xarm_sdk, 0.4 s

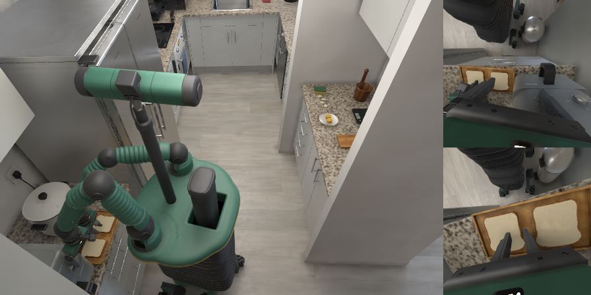R 465 130 957, 2 -16 -99, -17 97 -16, 30. L 337 305 1153, 14 0 -99, 0 100 0, 110. Base. Camera -437 588 2352, 22 -63 -74, -96 -27 -5
right.set_servo_cartesian([465.0, 130.4, 956.9, -170.9, -0.3, -170.4])
right.set_gripper_position(234)
left.set_servo_cartesian([336.5, 305.4, 1152.5, -180.0, 8.0, 179.8])
left.set_gripper_position(850)
base.move(0.0, 0.0, 0.0)

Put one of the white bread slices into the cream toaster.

right.set_servo_cartesian([466.8, 129.3, 935.5, -171.0, -0.1, -170.3])
left.set_servo_cartesian([336.6, 305.5, 1152.4, -180.0, 8.1, 179.8])
base.move(0.0, -0.1, 0.0)
